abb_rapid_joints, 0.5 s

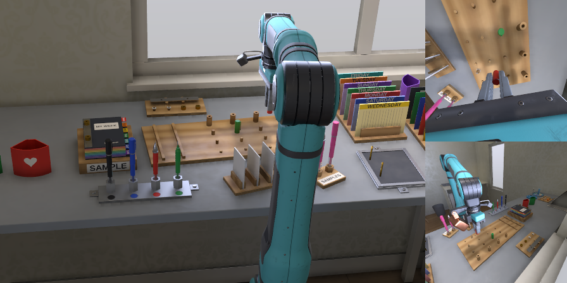R joints -11 -9 114 0 75 78, 546 90 114, 1 0 -100, 93 38 1, 14. Camera -1189 -23 1047, 84 13 -52, 17 -98 3
MoveAbsJ [-10.6,-9.3,114.0,0.0,74.8,78.5], vmax, fine, tool0;
g_MoveTo 13.9;

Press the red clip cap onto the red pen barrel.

MoveAbsJ [-24.8,-17.4,115.9,0.5,81.3,93.6], vmax, fine, tool0;
g_MoveTo 0.5;
